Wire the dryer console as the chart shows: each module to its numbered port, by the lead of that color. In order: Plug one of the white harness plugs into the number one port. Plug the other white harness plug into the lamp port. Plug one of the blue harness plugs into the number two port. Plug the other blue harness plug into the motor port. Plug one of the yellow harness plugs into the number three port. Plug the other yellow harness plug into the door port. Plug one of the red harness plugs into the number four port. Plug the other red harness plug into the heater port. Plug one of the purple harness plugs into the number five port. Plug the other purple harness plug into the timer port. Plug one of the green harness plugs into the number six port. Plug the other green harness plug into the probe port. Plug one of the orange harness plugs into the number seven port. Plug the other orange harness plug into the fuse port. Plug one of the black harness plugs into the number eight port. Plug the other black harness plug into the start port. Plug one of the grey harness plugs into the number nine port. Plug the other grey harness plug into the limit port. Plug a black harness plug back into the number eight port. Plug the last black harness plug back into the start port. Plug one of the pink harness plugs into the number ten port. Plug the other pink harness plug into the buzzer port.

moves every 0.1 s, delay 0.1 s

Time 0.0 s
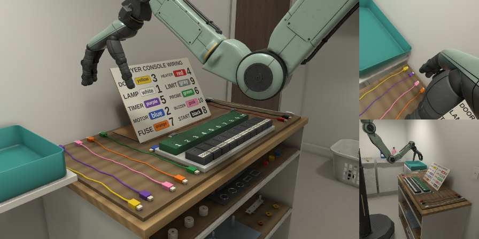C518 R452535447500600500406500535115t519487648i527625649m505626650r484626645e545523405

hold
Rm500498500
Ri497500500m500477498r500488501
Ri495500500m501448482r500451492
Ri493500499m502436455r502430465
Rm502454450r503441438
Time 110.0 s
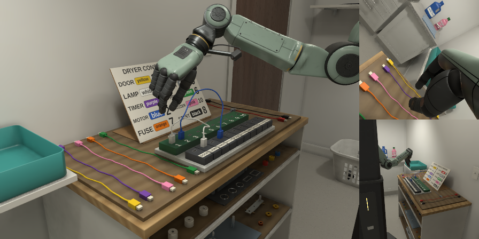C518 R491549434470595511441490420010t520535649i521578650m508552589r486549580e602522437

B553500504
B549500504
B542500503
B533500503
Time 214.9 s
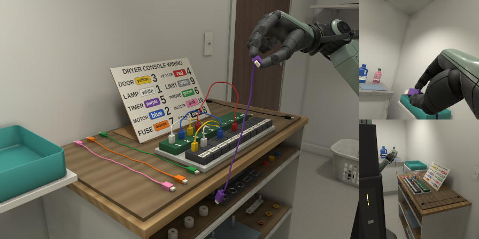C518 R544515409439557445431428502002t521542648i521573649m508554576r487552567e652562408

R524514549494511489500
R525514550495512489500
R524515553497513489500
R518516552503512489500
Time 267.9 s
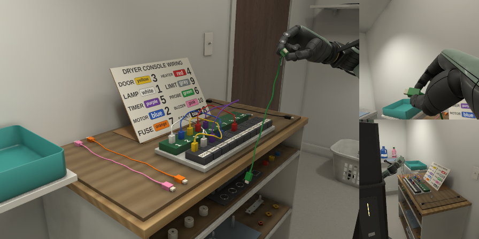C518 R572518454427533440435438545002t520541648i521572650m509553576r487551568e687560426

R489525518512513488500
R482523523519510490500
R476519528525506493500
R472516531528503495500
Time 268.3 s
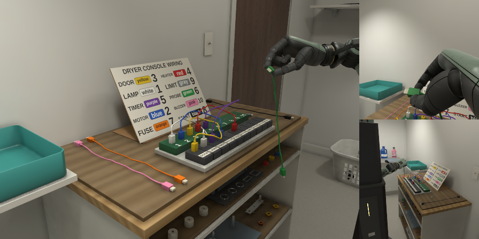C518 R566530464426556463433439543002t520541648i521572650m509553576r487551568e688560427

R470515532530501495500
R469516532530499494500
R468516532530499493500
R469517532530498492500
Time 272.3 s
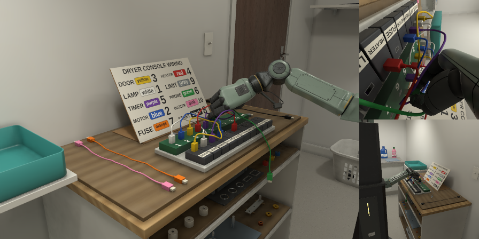C518 R531576502444565551429493430002t520542648i521572650m509554575r487552567e653559452

hold
R502501501500502500500
R503503502500503500500
R502503501
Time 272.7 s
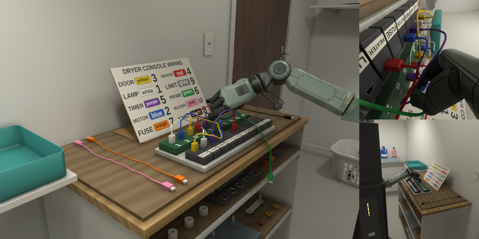C518 R531576502444565552427493432002t520542648i521572650m509554575r487552567e653559452

R501503500
R500504500500501500500
R500504500500501501500
R500504500499502502500
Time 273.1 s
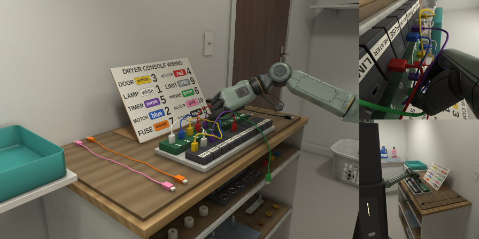C518 R532578502445564553426493433002t520542648i521572650m509554575r487552567e654559451

R501504501498502503500
R501504500498501502500
hold
hold
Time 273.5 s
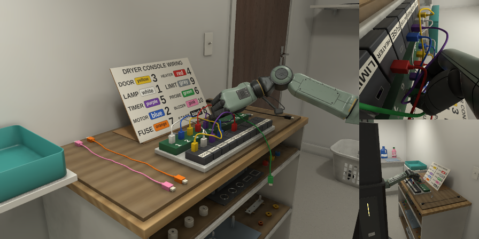C518 R532579502444564553425489435002t519542648i521572650m509554575r487552567e656560450

hold
hold
hold
hold
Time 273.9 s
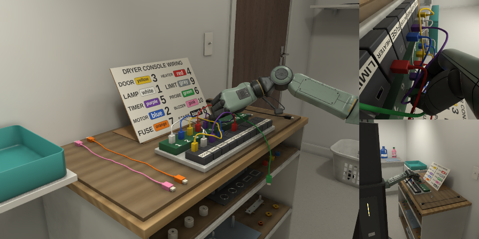C518 R532579502444564553425489435002t519542648i521572650m509554575r487552567e656560450

hold
hold
hold
R499503501
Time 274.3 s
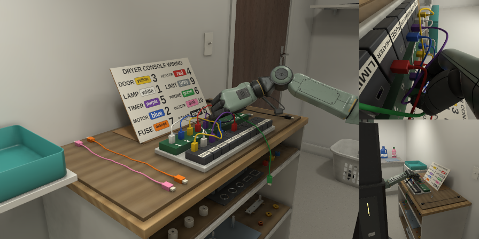C518 R532579502444564553425489435002t519542648i521572650m509554575r487552567e656560450

R499504501499499499500
R499506500498500499500
R500507501498501500500
R500509501497501502500
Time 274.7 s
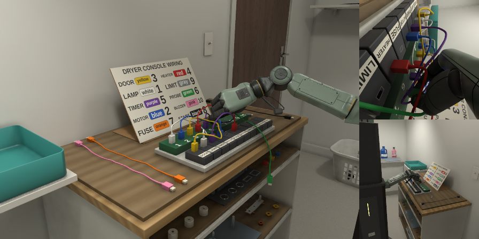C518 R532579503444564552425488435002t518542648i521572650m509554575r487552567e655560450

R500510501497502502500
hold
hold
hold
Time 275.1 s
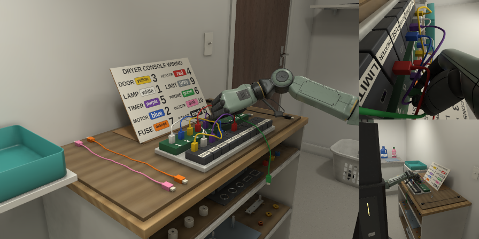C518 R532580503443564551424484437002t516543648i521572650m509554575r487552567e657560450

hold
hold
hold
hold
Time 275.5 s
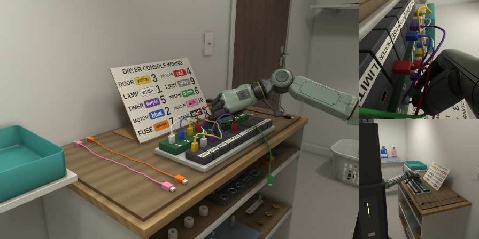C518 R532580503443564551424483437002t516543648i521572650m509554575r487552567e657560450

hold
hold
hold
hold
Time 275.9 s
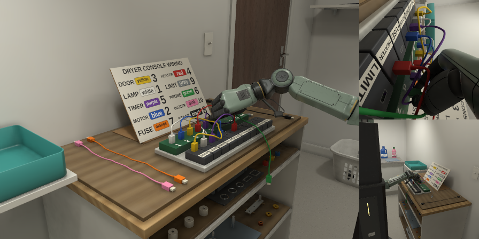C518 R532580503443564551424483437002t516543648i521573650m509554575r487552567e657560450

hold
hold
hold
hold
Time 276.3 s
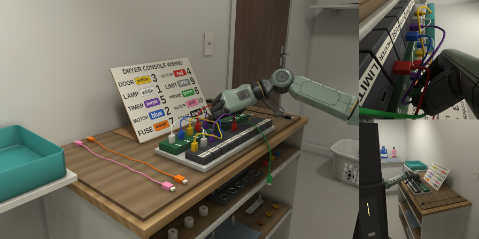C518 R532580503443564551424483437002t516543648i521573650m509554575r487552567e657560450

hold
hold
R499509501499500500500
R499510501
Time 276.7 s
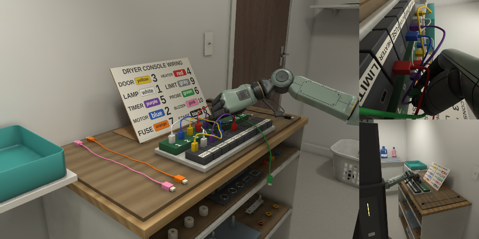C518 R532580503443564551424483437002t516543648i521572650m509554575r487552567e657560450

R500511501499500500500
R500512501498500500500
R500514501498500500500
R500515501498500500500
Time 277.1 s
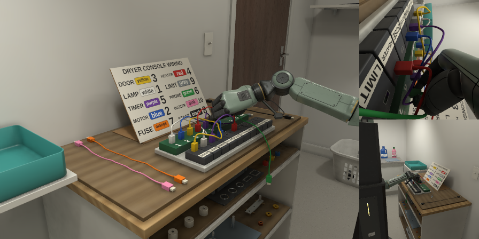C518 R532581503441563550425480437001t514543647i521573650m509554575r487552567e657560450

R500516502498500501500
R499511502498500501500
R500511502
hold
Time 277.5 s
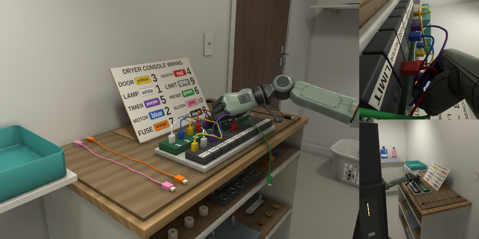C518 R532583502440563549425477438000t511544647i522572650m509554575r487552567e658560449

hold
hold
R499504500t512529489m500500501r500500501
R499498499500499499500t510518494i503478491m500498504r500499504
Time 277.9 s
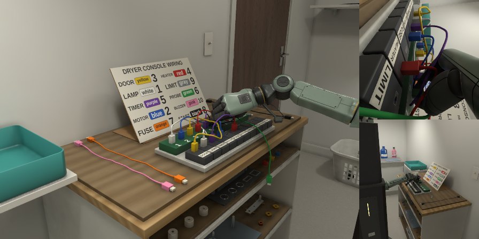C518 R532583502440563549425477438000t511544647i522572650m509554575r487552567e658560449

R499498500t509501500i501495498m500496507r500497509
R499498500500500500500t508492502i499504500m499500508r500499508
Rt508492501i499506500m499500506r500499507
R500500499t507493501i499506500m500500504r500499505
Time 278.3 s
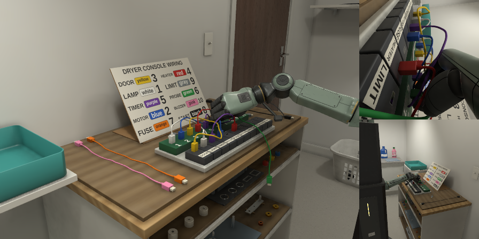C518 R532582502440564548425477437005t516539648i521574650m508552583r487550576e658560449

R502499498i499506501m500500503
R503497497500500501500t505495501m500500503
R506491495501500502500m500500503
R510484492502500503500m500500503
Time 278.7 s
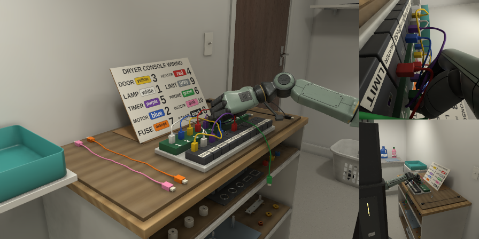C518 R533580502439563548426477437013t521534649i520579650m508552587r487548580e659560449

R513475490504501505500i500498500
R516469488505501506500t498502500
R519465486506502507500t497503500
R522467484506502507500
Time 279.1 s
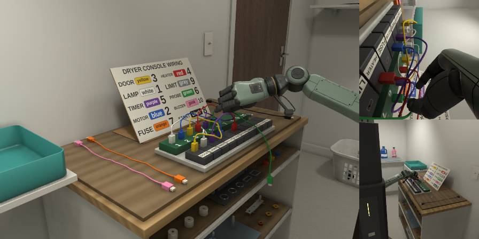C518 R539568497435555553427475437013t522533649i520578651m508552590r487548580e665561444

R528479482504503504500
R534493481502504501500
R540510480500504498500
R545523479499504495500
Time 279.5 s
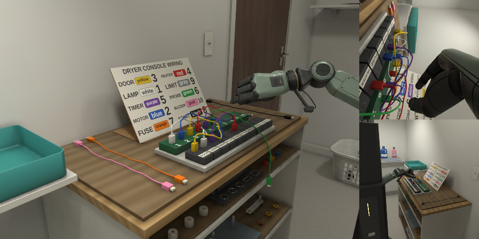C518 R552561489436549559425475439011t520535649i520578651m508552590r487548580e679562435

R548529478498504493500
R549531477498504492500
R548532478498503491500
R544533480497503491500
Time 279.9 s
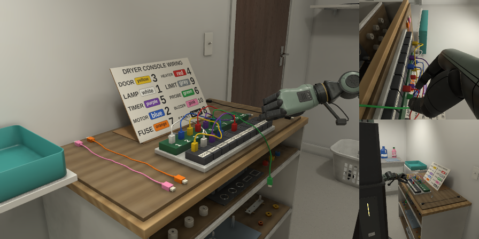C518 R574574479445558561419481444011t520535649i520578651m508552590r487548580e700557423

R536536484497503491500
R526539489498502490500
R515543493498501490500
R507544496498500491500
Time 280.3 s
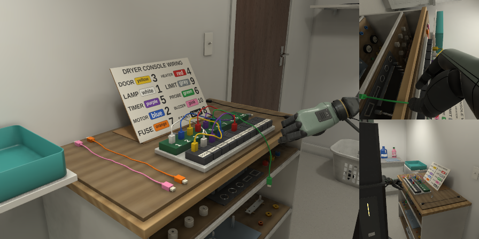C518 R589590473456566560415491447011t520535649i520578651m508552590r487548580e714551417

R502541498498500493500
R501535499499500494500
R500525499499500495500
R500516500499500497500
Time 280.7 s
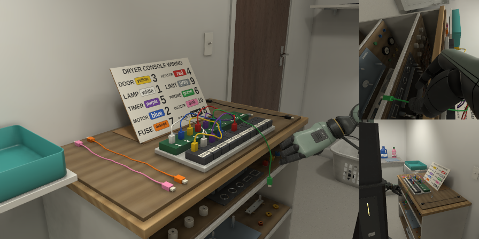C518 R590608472463572559415499448011t520535649i520578651m508552590r487548580e712552420

R500508500
hold
hold
R498501500499502498500t499499500
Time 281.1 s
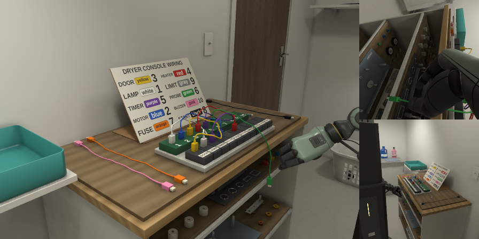C518 R590611472464573558415500448011t520535649i520578651m508552590r487548580e711553420

R496503501498504495500t500496500i500503500
R493506502497507494500
R492508502497510493500
R491508502498512493500t500499500
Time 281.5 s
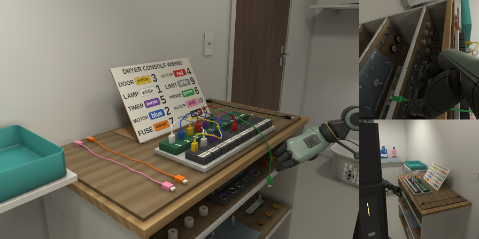C518 R589613473474577558411504455015t520532649i521580651m508552590r487548580e709554424

R492508502499514494500
R491508502501515496500
R491508502502516497500
R491509501504517499500
